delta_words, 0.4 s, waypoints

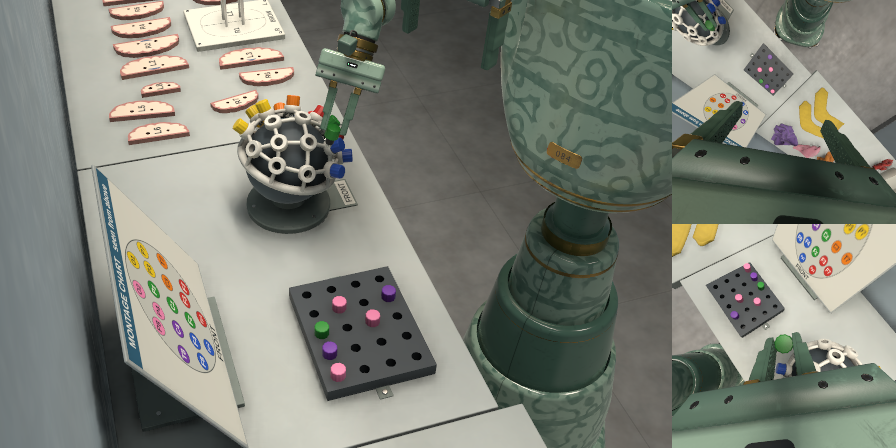R 16 884 1181, -26 79 -55, -97 -22 13, 23. L 150 547 910, 0 100 0, 74 0 -67, 110. Base. Camera 1959, 1 69 73, 100 -2 0

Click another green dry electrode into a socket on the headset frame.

R left 23 up 23 away 98 ccw 3 tipleft 4 close 11 L right 0 tipaway 0 B500500500
